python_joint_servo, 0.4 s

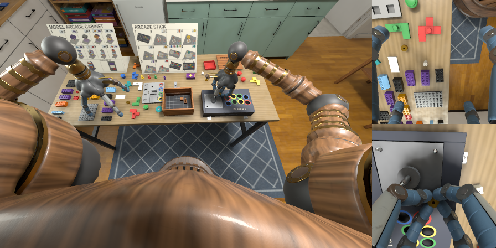R joints 46 67 -89 108 71 -97 97, 612 -158 867, -3 3 -100, 81 -58 -4, 14, tips 0 -18 176, 16 -6 175, 5 16 175, -18 3 176. L joints 95 80 -89 135 83 -98 90, 415 454 969, 0 0 -100, -64 -77 0, 195, tips 0 110 179, 110 0 179, 0 -110 179, -110 0 179. Torso joints 298. Base. Camera 77 6 1522, 41 4 -91, 11 -99 0
right.servo_j([0.797, 1.176, -1.561, 1.892, 1.246, -1.695, 1.699])
right.gripper.move(0.014)
right.move_thumb(0.000, -0.018, 0.176)
right.move_index(0.016, -0.006, 0.175)
right.move_middle(0.005, 0.016, 0.175)
right.move_ring(-0.018, 0.003, 0.176)
left.servo_j([1.661, 1.390, -1.560, 2.356, 1.455, -1.709, 1.562])
left.gripper.move(0.195)
left.move_thumb(0.000, 0.110, 0.179)
left.move_index(0.110, 0.000, 0.179)
left.move_middle(0.000, -0.110, 0.179)
left.move_ring(-0.110, 0.000, 0.179)
torso.move(0.298)
base.move(0.000, 0.000, 0.000)

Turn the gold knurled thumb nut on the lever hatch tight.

right.servo_j([0.796, 1.152, -1.535, 1.891, 1.226, -1.729, 2.136])
right.gripper.move(0.000)
right.move_thumb(0.001, -0.001, 0.165)
right.move_index(-0.010, 0.005, 0.156)
right.move_middle(-0.007, -0.007, 0.159)
right.move_ring(0.008, -0.006, 0.159)
left.servo_j([1.662, 1.390, -1.560, 2.357, 1.455, -1.709, 1.563])
